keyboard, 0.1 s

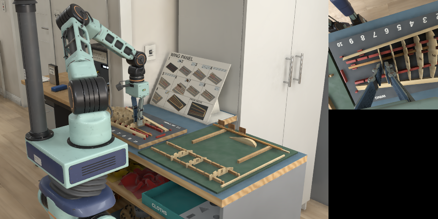R -120 650 1733, 0 100 0, -66 0 75, 12. Base. Camera 701, 0 33 95, 100 1 0

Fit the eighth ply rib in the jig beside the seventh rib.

> r6
